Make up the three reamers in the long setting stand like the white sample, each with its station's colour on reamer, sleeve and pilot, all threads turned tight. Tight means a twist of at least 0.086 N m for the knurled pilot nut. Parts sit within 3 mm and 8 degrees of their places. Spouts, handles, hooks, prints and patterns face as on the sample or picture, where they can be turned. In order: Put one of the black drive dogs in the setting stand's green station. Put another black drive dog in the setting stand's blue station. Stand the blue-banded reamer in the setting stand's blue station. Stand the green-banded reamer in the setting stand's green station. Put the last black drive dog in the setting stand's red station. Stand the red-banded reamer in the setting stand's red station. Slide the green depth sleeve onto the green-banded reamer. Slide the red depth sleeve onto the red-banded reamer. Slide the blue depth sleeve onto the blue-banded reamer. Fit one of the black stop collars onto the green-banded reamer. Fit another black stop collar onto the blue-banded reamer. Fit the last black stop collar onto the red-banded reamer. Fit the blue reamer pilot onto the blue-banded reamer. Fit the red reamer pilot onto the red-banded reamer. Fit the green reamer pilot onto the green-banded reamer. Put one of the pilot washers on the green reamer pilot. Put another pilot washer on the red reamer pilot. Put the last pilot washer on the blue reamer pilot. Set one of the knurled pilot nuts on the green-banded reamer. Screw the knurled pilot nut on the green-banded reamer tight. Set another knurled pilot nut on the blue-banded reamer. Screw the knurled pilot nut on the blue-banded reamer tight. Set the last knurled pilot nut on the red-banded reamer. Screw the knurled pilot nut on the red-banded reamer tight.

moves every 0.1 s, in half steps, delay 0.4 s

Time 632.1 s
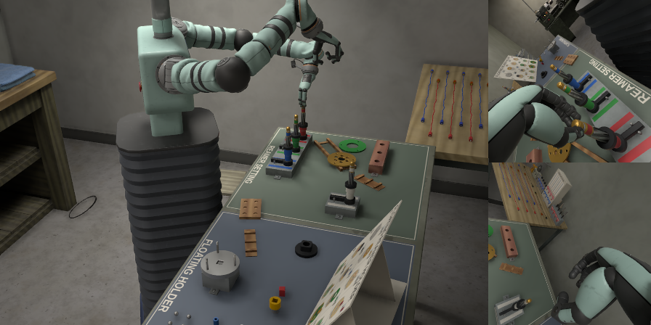C529 R556639643500600500598500519014t514521591i514558592m505536562e487623588 L549717754500600500519500598007t512471604i520451605m506452605e486665802

L497498497499400498500m500496500
L498496494498400501500t500502500e493504506
L499496496498398499500m500498500
L501496502499392498500
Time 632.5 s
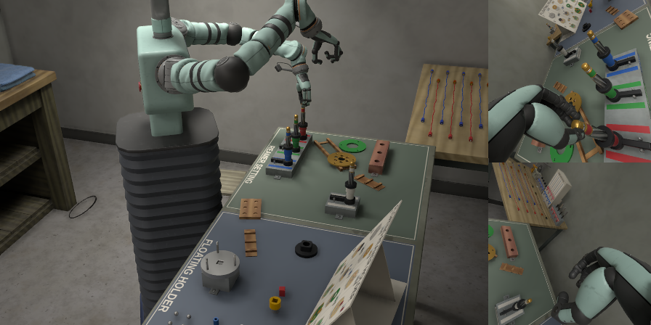C529 R555638644500600500598500519014t514521591i514558592m505536562e487623588 L549716755499600502443498582013t513474604i520448605m506449605e478658816

L499496502501388498500
L499496502501388498500
L498496501502388499500t500496500i500505500m500505500
L498498501502388501500t500495500i500506500
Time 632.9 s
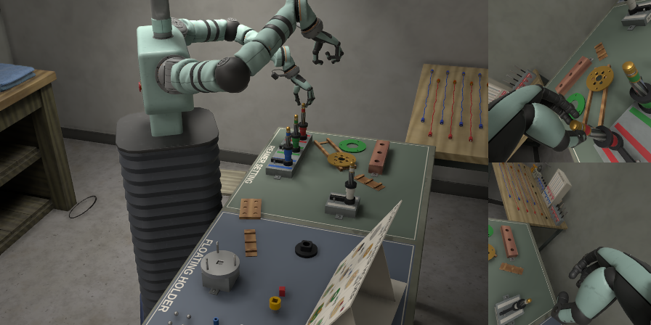C529 R556639644500600500598500519014t514521591i514558592m505536562e487623588 L549717754499600500402499520018t513476604i520445606m506445605e479660814

L498496501504408499500i500506500m500505500
L498496501504450499500t500496500i500506500m500505500
L496496501502502501500t500501500m500505500
L495498503501558502500t501496499i499503499m499502499e478508541
